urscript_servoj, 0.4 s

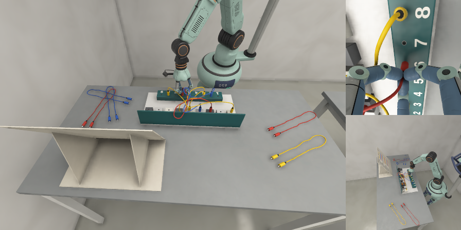R joints 58 19 119 24 37 146, 234 -341 69, 11 4 -99, -73 68 -5, 4, tips 0 -10 133, 8 5 133, -9 5 133. Torso joints 255. Base. Camera 964 -464 688, -67 6 -74, 11 99 -2
servoj([1.0073, 0.3383, 2.0852, 0.4208, 0.6535, 2.5484])
rq_move(248)
set_thumb([0.000, -0.010, 0.133])
set_index([0.008, 0.005, 0.133])
set_middle([-0.009, 0.005, 0.133])
set_torso([0.255])
set_base([0.000, 0.000, 0.0000])

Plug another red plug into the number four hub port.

servoj([1.0267, 0.2637, 2.0596, 0.3770, 0.7509, 2.5870])
rq_move(136)
set_thumb([0.000, -0.042, 0.143])
set_index([0.036, 0.021, 0.144])
set_middle([-0.036, 0.021, 0.144])
